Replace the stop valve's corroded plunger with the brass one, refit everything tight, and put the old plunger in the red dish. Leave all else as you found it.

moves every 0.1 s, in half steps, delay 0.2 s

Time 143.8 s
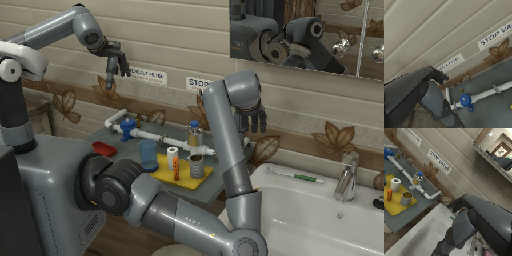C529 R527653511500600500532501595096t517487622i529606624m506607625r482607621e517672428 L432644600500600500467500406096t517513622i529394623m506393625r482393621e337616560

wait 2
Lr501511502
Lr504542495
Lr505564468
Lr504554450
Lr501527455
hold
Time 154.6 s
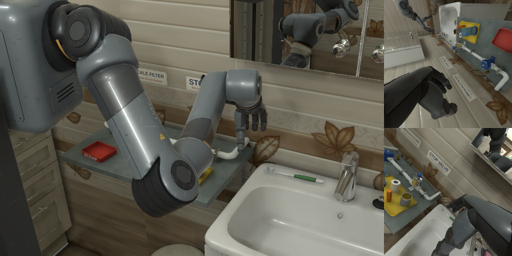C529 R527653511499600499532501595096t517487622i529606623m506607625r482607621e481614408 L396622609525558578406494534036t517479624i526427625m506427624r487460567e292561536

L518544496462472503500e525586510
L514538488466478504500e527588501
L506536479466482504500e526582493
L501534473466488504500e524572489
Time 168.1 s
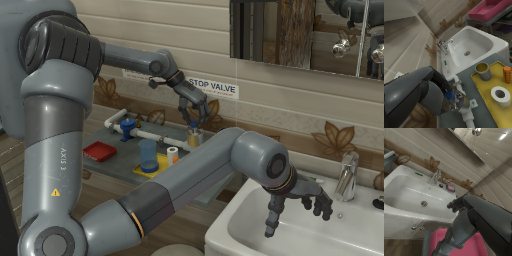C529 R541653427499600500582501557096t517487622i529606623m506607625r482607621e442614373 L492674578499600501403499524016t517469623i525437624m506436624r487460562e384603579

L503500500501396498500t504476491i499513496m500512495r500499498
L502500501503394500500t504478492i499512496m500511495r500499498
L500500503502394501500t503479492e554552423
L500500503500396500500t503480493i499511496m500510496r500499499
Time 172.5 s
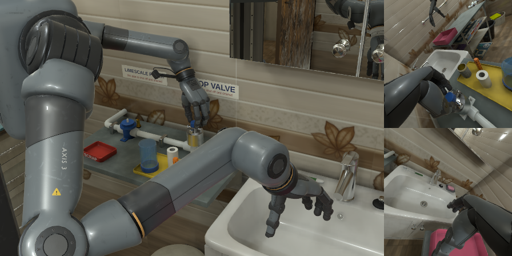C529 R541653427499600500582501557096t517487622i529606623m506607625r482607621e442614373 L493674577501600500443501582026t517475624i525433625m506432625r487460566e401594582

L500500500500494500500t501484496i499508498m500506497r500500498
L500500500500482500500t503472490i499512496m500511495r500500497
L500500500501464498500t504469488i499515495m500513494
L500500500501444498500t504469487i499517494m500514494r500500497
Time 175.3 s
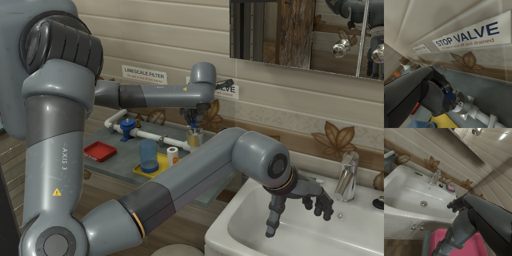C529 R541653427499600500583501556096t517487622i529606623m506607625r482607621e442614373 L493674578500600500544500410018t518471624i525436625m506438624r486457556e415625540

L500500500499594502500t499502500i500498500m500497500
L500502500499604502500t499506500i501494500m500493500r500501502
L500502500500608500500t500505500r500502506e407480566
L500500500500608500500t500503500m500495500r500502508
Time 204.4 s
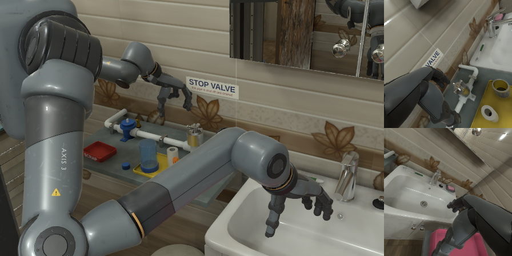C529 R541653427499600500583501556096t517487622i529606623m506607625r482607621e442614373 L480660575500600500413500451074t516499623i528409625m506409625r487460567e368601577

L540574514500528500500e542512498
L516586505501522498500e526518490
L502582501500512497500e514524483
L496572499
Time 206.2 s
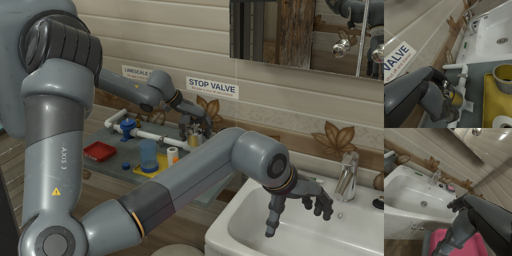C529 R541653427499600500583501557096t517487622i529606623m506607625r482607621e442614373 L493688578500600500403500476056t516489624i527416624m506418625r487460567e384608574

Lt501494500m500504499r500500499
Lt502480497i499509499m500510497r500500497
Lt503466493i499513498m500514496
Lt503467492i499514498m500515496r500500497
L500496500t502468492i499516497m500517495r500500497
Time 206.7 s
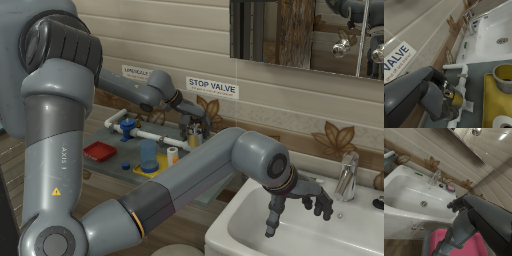C529 R541653427499600500583501557096t517487622i529606623m506607625r482607621e442614373 L493688578500600500403500476049t517487624i526421624m506422624r487460566e384608574

L500486500t502471494i499515498m500516496r500500497
L500474500t502475495i499513498m500514497r500500497
L500462500t502479496i499511498m500512497r500500497
L498450499t502483497i499509499m500510498
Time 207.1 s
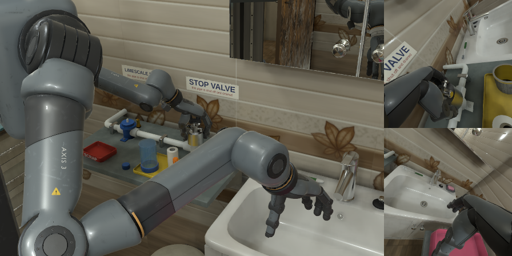C529 R541653427499600500582501557096t517487622i529606623m506607625r482607621e442614373 L493687578500600500403500476047t516485624i526421624m506422624r487460562e384608574

L498442499t501487498i500507499m500508498r500499497
L501442498t501488499i500506500m500507499
L503446500
L500456500t501485498i500507499m500508498r500499499
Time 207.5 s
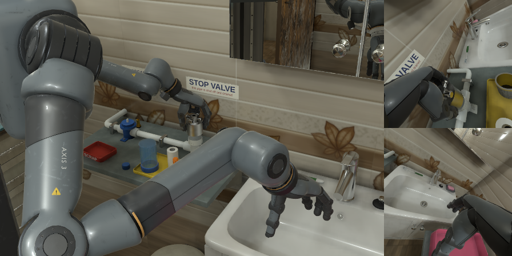C529 R541653427499600500583501557096t517487622i529606623m506607625r482607621e442614373 L492676578500600500403500476048t516486623i526422624m506422625r487460559e382604577

L498478499t501483498i499508499m500509498
L500494500r500499499
Lt501482497r500499499
hold
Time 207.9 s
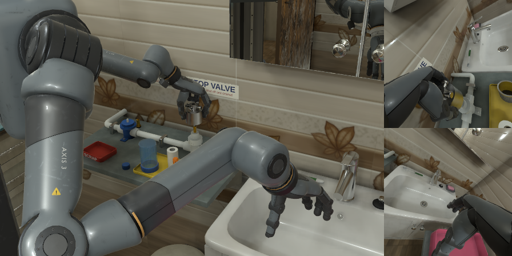C529 R541653427499600500583501557096t517487622i529606623m506607625r482607621e442614373 L493668578500600500403500476048t516487624i526422625m506423625r487458557e381600580

hold
L494482501500506500500t501483498
L486466502500510500500
L464470507500514500500e468454521
L439486513500518500500
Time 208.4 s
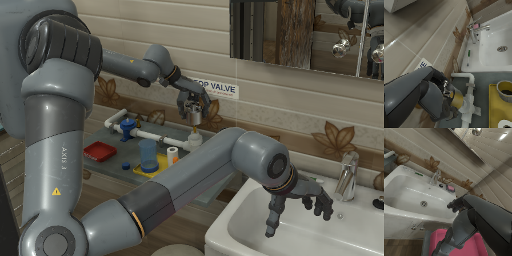C529 R541653427499600500583501557096t517487622i529606623m506607625r482607621e442614373 L492666578500600500403500478048t516486623i526422625m506422625r486457556e380599581

L421508516500520500500
L412528517499522502500
L411540519499524502500
L412544517500526500500
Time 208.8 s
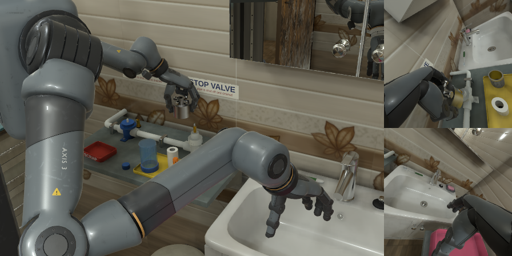C529 R541653427499600500583501557096t517487622i529606623m506607625r482607621e442614373 L481663581501600501400501490048t516486624i526422625m506422625r486457556e370588584

L412546517500526500500
L415546517499524502500
L426544516499522502500
L438542514500520500500
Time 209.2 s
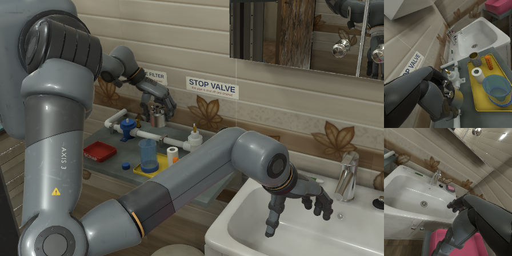C529 R541653427499600500582501557096t517487622i529606623m506607625r482607621e442614373 L461673585501600500400501510048t516486624i526422625m506422625r486457556e361578585

L445544515502518501500
L456550511502516501500e516506505
L464554507500516503500
L474556500499514502500
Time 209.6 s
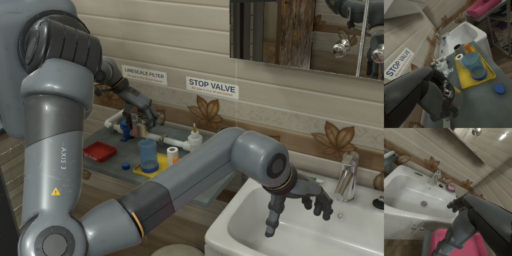C529 R541653427499600500582501557096t517487622i529606623m506607625r482607621e442614373 L446683588501600500403501525048t516486624i526422625m506422625r486457556e363569587

L489552501500512500500
L494544501
L497530500
L500516500
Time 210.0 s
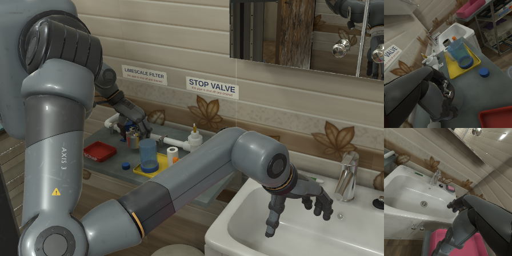C529 R541653427499600500583501556096t517487622i529606623m506607625r482607621e442614373 L441695589501600500406500535048t516486624i526422625m506422625r486457556e364579585

L501504498
hold
hold
Lt502485498i500507499m500508498
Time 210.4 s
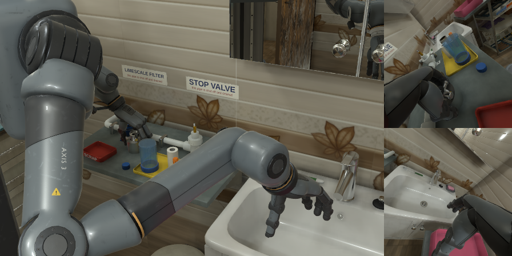C529 R541653427499600500583501557096t517487622i529606623m506607625r482607621e442614373 L441699589501600500407500536048t516486624i526422625m506423625r486457556e364583584

Lt501493500i500503500m500504500
Lt500501500i500499500m500499500
hold
Lt500501500i500498500m500498500
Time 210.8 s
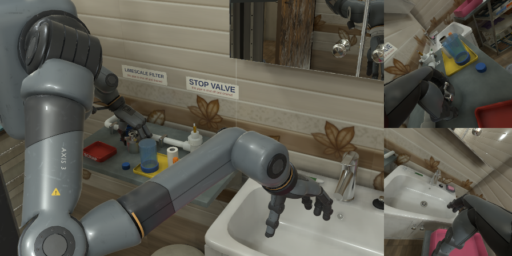C529 R541653427499600500582501557096t517487622i529606623m506607625r482607621e442614373 L441699589501600501407500536048t516487624i526422625m506423625r486457556e364583584

Lt500502500i500498500m500498500
Lt500504500i500496500m500496500
L500496500t500508500i501491500m500490500r500502504
L500480500t500509500i501490500m500489500r500501505
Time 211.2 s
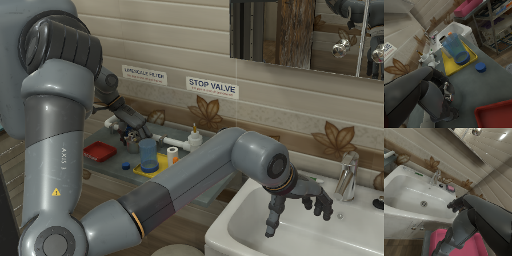C529 R541653427499600500583501557096t517487622i529606623m506607625r482607621e442614373 L441700589500600500407500536053t516489624i527419625m506420625r486457556e364583584

L500462500t501506500r500500507
L500442500r500501506
L501426498r500501505e488436508
L512414497500504500500
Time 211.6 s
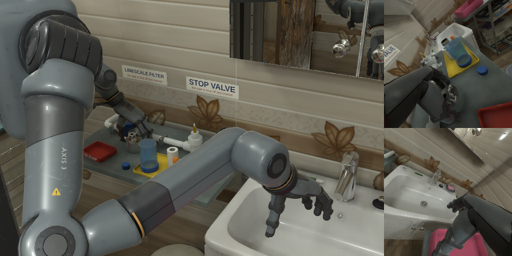C529 R541653427499600500583501556096t517487622i529606623m506607625r482607621e442614373 L441692589500600501407500536072t517498624i528409625m506409625r487459563e362576586

L525410494r500500502
L547420489497504500500
L568434485497506500500
L585450483500506500500
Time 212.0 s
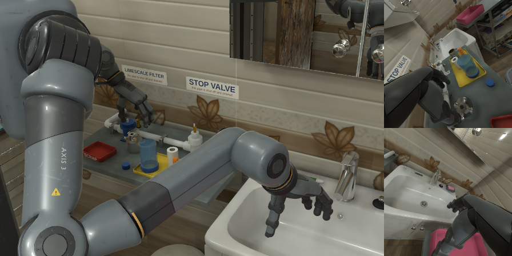C529 R541653427499600500582501557096t517487622i529606623m506607625r482607621e442614373 L444675588500600501407500538073t517498624i528409625m506409625r487460566e361565586

L593464482500506500500
L597472480
L597476480500504500500
L597482480501506498500e571528510
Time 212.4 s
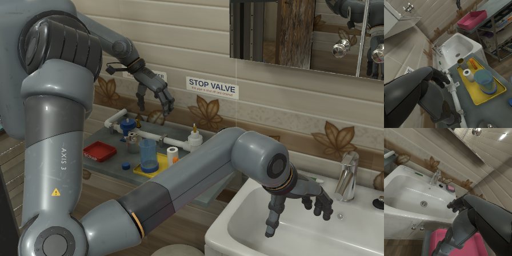C529 R541653427499600500583501557096t517487622i529606623m506607625r482607621e442614373 L463665584500600500409500542073t517498624i528409625m506409625r487459567e367566589

L596492479501506498500
L586522481500504500500
L571554487500504500500
L543578494501504498500
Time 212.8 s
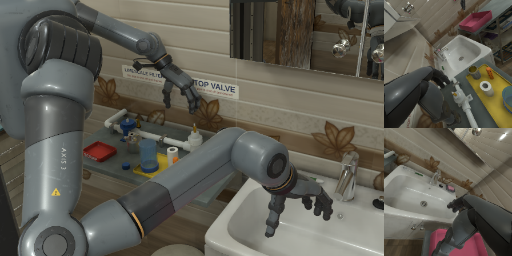C529 R541653427499600500583501556096t517487622i529606623m506607625r482607621e442614373 L485662579500600500411500545073t517498624i528409625m506409625r487459567e382573590

L518588496501504498500
L501582498
L497568500
L496552502
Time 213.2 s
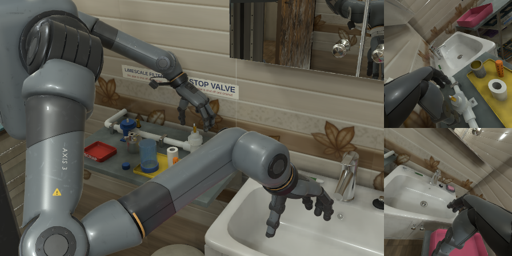C529 R541653427499600500583501556096t517487622i529606623m506607625r482607621e442614373 L493679578500600500412500548073t517498624i528409625m506409625r487459567e395585587

L497536500
L500518500
hold
hold
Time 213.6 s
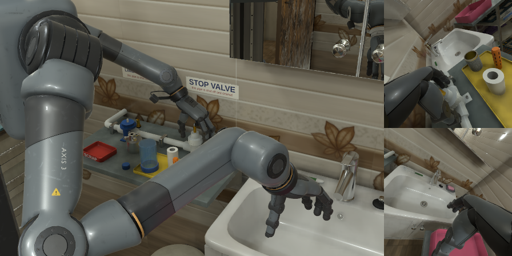C529 R541653427499600500583501557096t517487622i529606623m506607625r482607621e442614373 L493689578500600500412500548073t517498624i528409625m506409625r487459567e398592584

hold
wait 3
Le487522490
Le478542480
Le479548475
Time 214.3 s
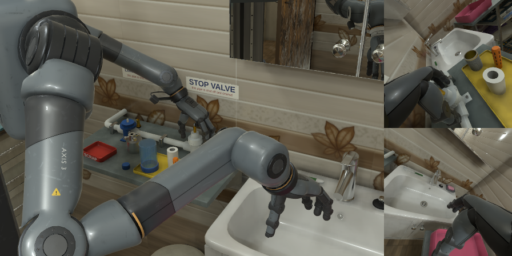C529 R541653427499600500582501557096t517487622i529606623m506607625r482607621e442614373 L493689578500600500412500548073t517498624i528409625m506409625r487459567e399593583

L500500500e481546472
Le485546470
Le488546467
Le490546464
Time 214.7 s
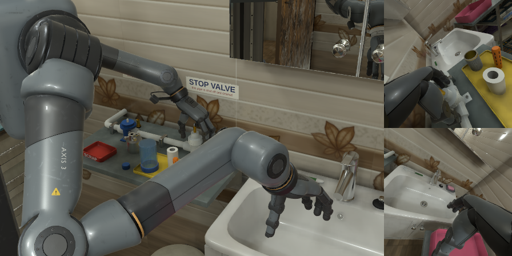C529 R541653427499600500583501557096t517487622i529606623m506607625r482607621e442614373 L493689578500600500412500548073t517498624i528409625m506409625r487459567e394602578

Le493540467
L498500499
hold
hold
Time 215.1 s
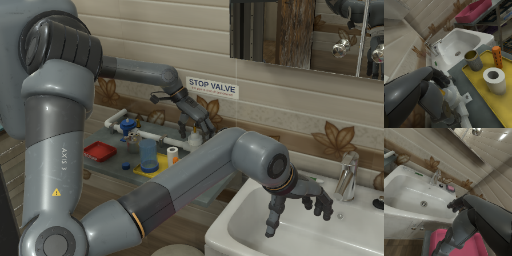C529 R541653427499600500582501557096t517487622i529606623m506607625r482607621e442614373 L493689578500600500412500548073t517498624i528409625m506409625r487459567e392613570

Lt500498500i500502500m500502500
L503500500500498500500t500493500i499508500m500508500
Lt500488500i499512500m500512500
L500500500500498500500t500489500i499512500m500512500
L498500499500496500500t500489500i499512500m500512500
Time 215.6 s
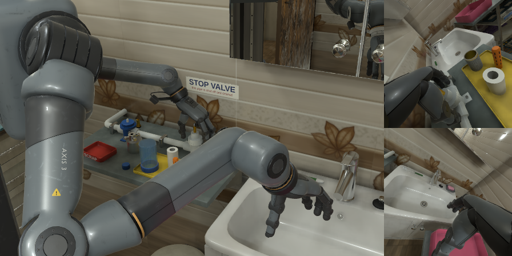C529 R541653427499600500582501557096t517487622i529606623m506607625r482607621e442614373 L493689578500600500412500547069t517496624i527411625m506411625r487459567e392613570

L498500499500492500500t500490500i499512500m500512500
L500500500500474500500t500491500i500505500m500506500
L500500500500454500500t500501500i500501500m500501500
L498500499500432500500t502488498i500505499m500506498r500500499e463542450
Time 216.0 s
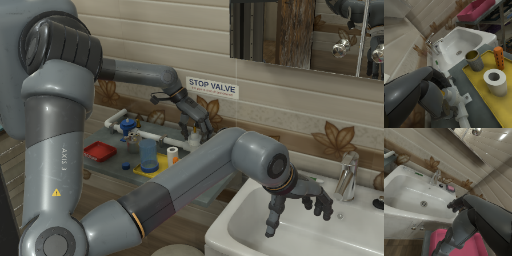C529 R541653427499600500583501557096t517487622i529606623m506607625r482607621e442614373 L493689578500600500409500541041t517484624i526427625m506426625r487459567e390614570

L498500499501414498500t504476494i499513497m500512495r500500497
L500500500501404498500t505467490i499517495m500517493
L501498498501398498500t506468491m500516494r500500497
L500498500501396498500t509466490i498519495m500519493r500500497
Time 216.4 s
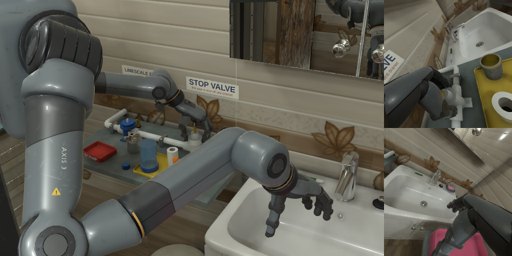C529 R541653427499600500583501556096t517487622i529606623m506607625r482607621e442614373 L493689578499600500400499497040t514483623i526427625m506427625r487459566e384621560

L500498500503398500500e546532406
L500498497502398501500m500518494r500500497e553510463
L501498496500398500500e558492508
L501500496500398500500r500500497e570480527
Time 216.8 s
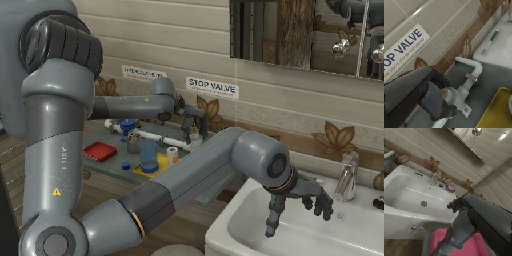C529 R541653427499600500582501557096t517487622i529606623m506607625r482607621e442614373 L493689578500600500431500428038t516482623i526427625m506428624r487459562e389632537

L502500497502398501500e582472532
L501498498502398501500e593466525
L500498500500404500500r500499498e594466500
L501498498499438502500
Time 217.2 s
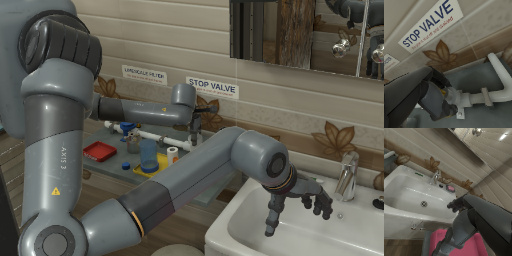C529 R541653428499600500582501557096t517487622i529606623m506607625r482607621e442614373 L492689578500600500501500400038t517481623i526427625m506428625r487459559e404629541

hold
L501498498499496502500t505468491m500517494r500499499
hold
Lt503474494i499515497m500513496
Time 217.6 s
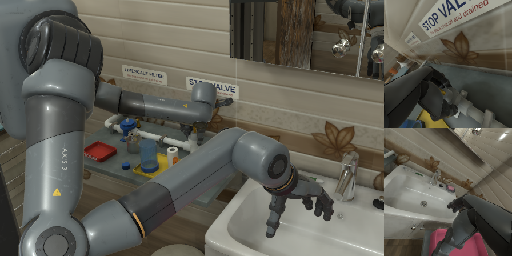C529 R541653427499600500583501556096t517487622i529606623m506607625r482607621e442614373 L492689578500600500546500411038t517482623i526427625m506428625r487458557e416624540

L501498498500502500500t501490499i499506499m500505499
L503498500500506500500t499500500i500499500m500499500r500501501
L501498498500520500500t499501500i500499500m500499500
L501498498500540500500t500501500i500498500m500498500
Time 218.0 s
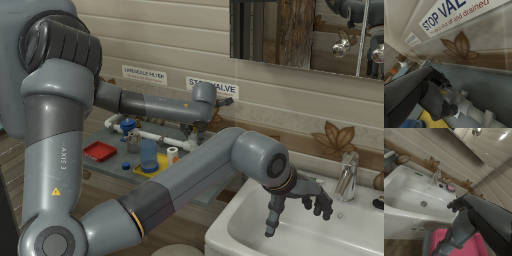C529 R541653427499600500583501557096t517487622i529606623m506607625r482607621e442614373 L492689578500600500546500411039t518482624i526426625m506428625r486458556e417624540

L502500501500568500500t500502500i500498500m500498500
L500502500500592500500t500505499i500496499m500495499r500500501e412506553
L498502499500602500500t500506500i501493500m500492499r500501505
L498502499499606502500t500504500i500495500r500501505
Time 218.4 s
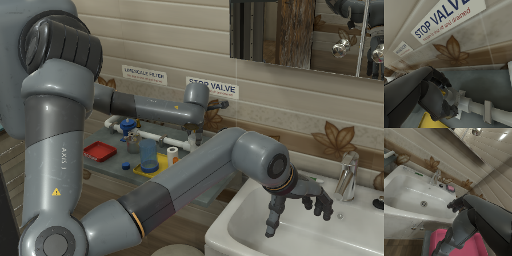C529 R541653427499600500583501556096t517487622i529606623m506607625r482607621e442614373 L493689578500600500507500400045t517484624i526423625m506424625r487459557e403626548

L497500500499606502500m500496500r500501506e423466572
L499500502500606500500r500500505
L499500502498606499500m500501500r500500504
L502500501497604500500t500499500e485422583
